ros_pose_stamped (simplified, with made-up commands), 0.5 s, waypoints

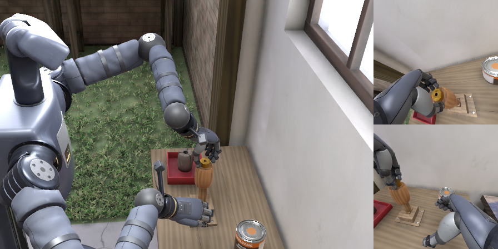R 461 -111 168, 8 57 -82, 99 -13 0, 85, tips 15 -3 125, 21 96 125, 4 96 125, -12 97 122, -28 97 106. L 531 34 230, 0 -1 -100, -90 -44 1, 38, tips 15 -20 125, 21 -73 126, 4 -73 126, -12 -73 121, -27 -76 110. Base. Camera 294 -1014 1117, 13 81 -57, 99 -13 4
right_pose: {position: {x: 0.4608, y: -0.1107, z: 0.1683}, orientation: {x: -0.718, y: -0.628, z: -0.228, w: 0.197}}
right_gripper: {position: 0.0847}
right_thumb: {thumb_x: 0.0150, thumb_y: -0.0033, thumb_z: 0.1245}
right_index: {index_x: 0.0211, index_y: 0.0964, index_z: 0.1254}
right_middle: {middle_x: 0.0037, middle_y: 0.0964, middle_z: 0.1254}
right_ring: {ring_x: -0.0125, ring_y: 0.0971, ring_z: 0.1220}
right_little: {little_x: -0.0276, little_y: 0.0972, little_z: 0.1060}
left_pose: {position: {x: 0.5310, y: 0.0339, z: 0.2298}, orientation: {x: 0.850, y: -0.527, z: 0.002, w: 0.007}}
left_gripper: {position: 0.0377}
left_thumb: {thumb_x: 0.0152, thumb_y: -0.0202, thumb_z: 0.1247}
left_index: {index_x: 0.0213, index_y: -0.0731, index_z: 0.1257}
left_middle: {middle_x: 0.0042, middle_y: -0.0727, middle_z: 0.1255}
left_ring: {ring_x: -0.0125, ring_y: -0.0733, ring_z: 0.1214}
left_little: {little_x: -0.0271, little_y: -0.0759, little_z: 0.1097}
base: {forward: 0.0000, left: 0.0000, turn_left: 0.000}

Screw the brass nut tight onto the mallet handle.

right_pose: {position: {x: 0.4610, y: -0.1105, z: 0.1684}, orientation: {x: -0.718, y: -0.628, z: -0.228, w: 0.198}}
right_gripper: {position: 0.0846}
right_thumb: {thumb_x: 0.0151, thumb_y: -0.0041, thumb_z: 0.1244}
right_index: {index_x: 0.0210, index_y: 0.0970, index_z: 0.1253}
right_middle: {middle_x: 0.0037, middle_y: 0.0966, middle_z: 0.1254}
right_ring: {ring_x: -0.0124, ring_y: 0.0973, ring_z: 0.1220}
right_little: {little_x: -0.0279, little_y: 0.0987, little_z: 0.1057}
left_pose: {position: {x: 0.5306, y: 0.0340, z: 0.2290}, orientation: {x: 0.999, y: -0.046, z: -0.004, w: 0.003}}
left_thumb: {thumb_x: 0.0152, thumb_y: -0.0203, thumb_z: 0.1247}
left_index: {index_x: 0.0213, index_y: -0.0735, index_z: 0.1258}
left_ring: {ring_x: -0.0124, ring_y: -0.0732, ring_z: 0.1214}
left_little: {little_x: -0.0271, little_y: -0.0761, little_z: 0.1097}
base: {forward: 0.0002, left: 0.0000, turn_left: 0.000}
